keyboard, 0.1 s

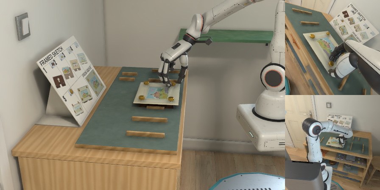R 143 593 1544, 0 100 0, -94 0 -34, 39, tips 11 33 177, 34 93 178, 9 93 178, -14 57 94, -30 56 84. Base. Camera 664, 0 39 92, 100 1 0

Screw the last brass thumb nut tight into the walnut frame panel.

> r4 x7 thumb 1 1 0
